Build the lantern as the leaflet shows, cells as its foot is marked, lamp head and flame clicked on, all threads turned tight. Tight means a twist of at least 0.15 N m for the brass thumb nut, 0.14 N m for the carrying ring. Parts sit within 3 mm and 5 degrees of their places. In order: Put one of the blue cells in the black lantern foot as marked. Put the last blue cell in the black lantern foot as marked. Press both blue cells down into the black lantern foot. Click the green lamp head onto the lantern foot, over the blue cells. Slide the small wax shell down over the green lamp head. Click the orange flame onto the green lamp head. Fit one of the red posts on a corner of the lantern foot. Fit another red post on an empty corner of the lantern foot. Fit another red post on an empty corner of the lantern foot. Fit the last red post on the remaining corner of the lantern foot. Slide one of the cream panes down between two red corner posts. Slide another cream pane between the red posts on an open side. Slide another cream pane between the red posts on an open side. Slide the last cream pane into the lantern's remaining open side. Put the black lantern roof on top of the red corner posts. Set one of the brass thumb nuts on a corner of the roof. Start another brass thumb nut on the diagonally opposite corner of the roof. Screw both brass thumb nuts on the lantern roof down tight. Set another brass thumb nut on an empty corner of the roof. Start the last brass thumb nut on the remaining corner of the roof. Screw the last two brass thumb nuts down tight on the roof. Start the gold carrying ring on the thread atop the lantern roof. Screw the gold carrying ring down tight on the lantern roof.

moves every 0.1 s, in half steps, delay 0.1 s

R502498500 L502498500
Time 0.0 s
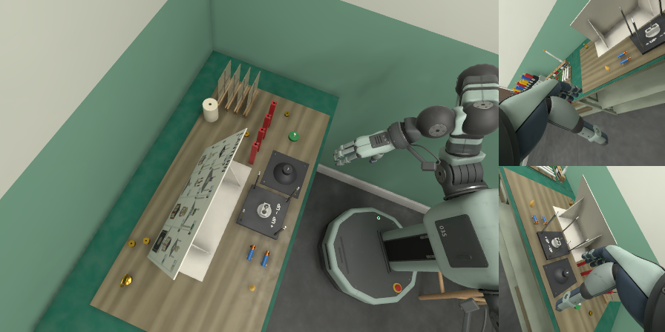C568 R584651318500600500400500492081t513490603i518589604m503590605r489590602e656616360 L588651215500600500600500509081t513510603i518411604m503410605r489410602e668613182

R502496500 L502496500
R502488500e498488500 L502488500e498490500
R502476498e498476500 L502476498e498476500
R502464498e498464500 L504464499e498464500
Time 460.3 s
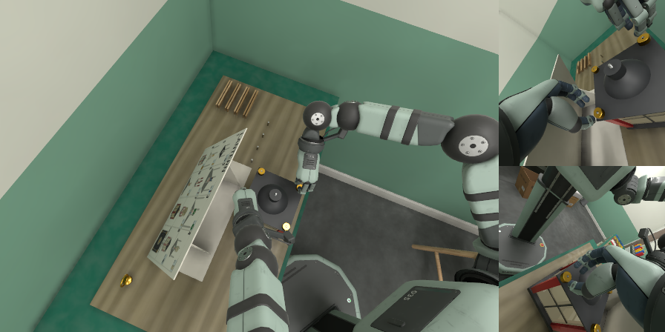C568 R551662308498600491487490401030t512518604i521561605m504561605r491535549e614594306 L510659287498600507513507401031t511483604i520439605m506439605r492465549e511568204

R514456577482544506500r501499505 L484394490500494498500t502508500m500492500r500501505
R513456579482546506500 L462404477500488498500r500501504
R511458570484544507500r500499504 L431442458500480498500t501502500r500501504
R509464559484538507500r500499502 L406480444499474496500
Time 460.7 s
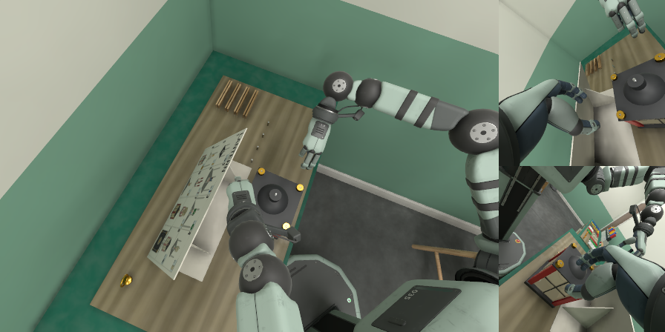C568 R554653324488597480458477412039t512513604i520565605m505565605r492534554e625601313 L503640282499600507521507403046t512490604i520431605m506431605r492466554e515563190

R506472546489530504500 L393502439499472494500
R504478536491524502500 L391508439501470494500e456536451
R503484521495516503500 L393510437501470494500e435560440
R504492511498508502500 L395510438501470496500e429576441
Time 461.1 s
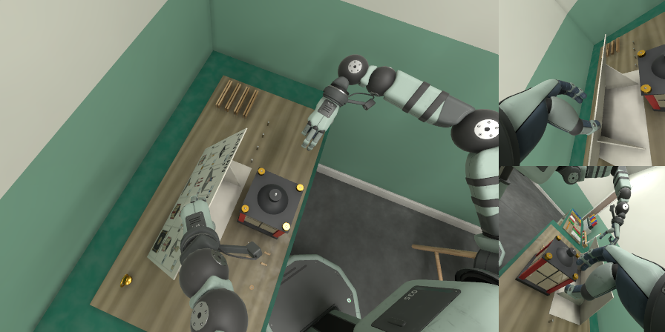C568 R554648332482595476443470423040t512513604i520565605m505565605r492534555e629604315 L480641270502600508542506409047t512490605i520431605m506431605r492466555e506571178

L399518439499470496500e444570457
R500498498 L400530441499470496500e461554473
L404544444499472496500e471544483
R504500499500500502500 L409552447501472496500
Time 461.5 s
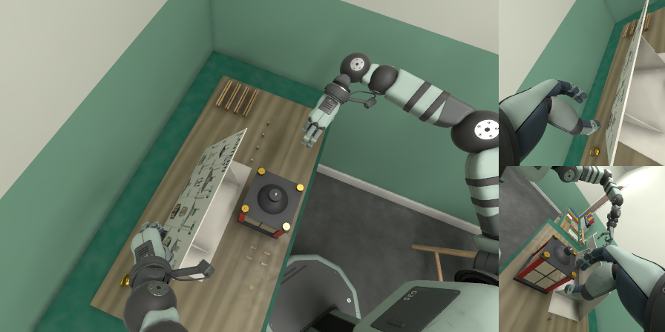C568 R554647333482595476442470424040t512513604i520565605m505565605r492534555e629604315 L459647258505599509560504420047t512490605i520431605m506431605r492466555e497584170

R504500499 L411558447501472496500
L409558447501474496500
L409556447501474496500
L411558447501474496500
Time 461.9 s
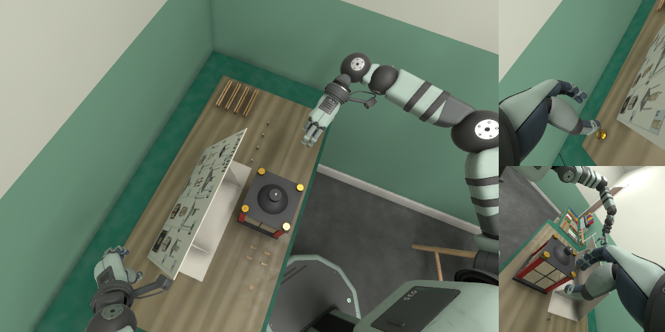C568 R554647333481595476443469424040t512513604i520565605m505565605r492534555e629604315 L439659247507599511574502433047t512490605i520431605m506431605r492466555e492592169

L417566451501476496500
L426576457500478498500
L451592471500484500500
L477606485500492500500
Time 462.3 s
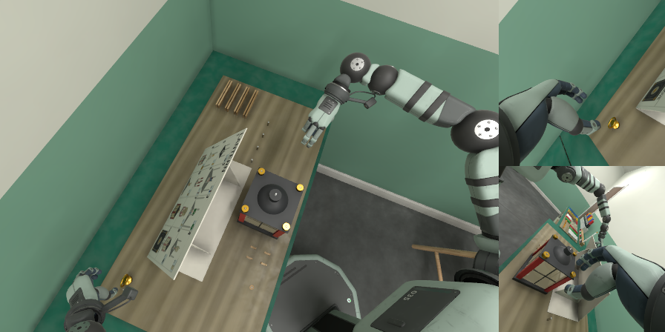C568 R554647333481595476443469424040t512513604i520565605m505565605r492534555e629604315 L424676239508599512584500445047t512490605i520431605m506431605r492466555e487601173

L494604492
L500592498
L506574501
L506556501
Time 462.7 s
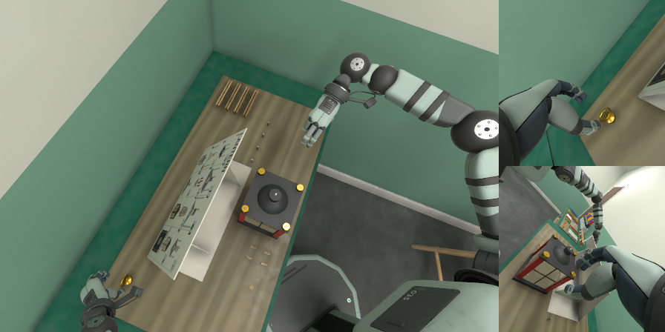C568 R554647333481595476443469424040t512513604i520565605m505565605r492534555e629604315 L422696239508599512584500446047t512490605i520431605m506431605r492466555e483610178

L506534501
L504516501
L502504500
hold
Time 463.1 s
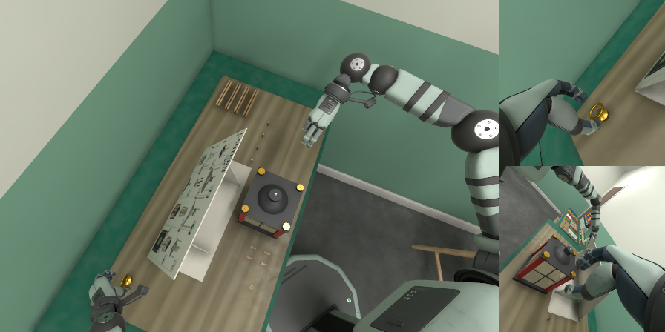C568 R554647333481595476443469424040t512513604i520565605m505565605r492534555e629604315 L423702239508599512584500446047t512490605i520431605m506431605r492466555e482612180

L504498499
hold
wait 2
L504512499t500496500i500503500m500503500
L504526501t500495500i500505500m500505500
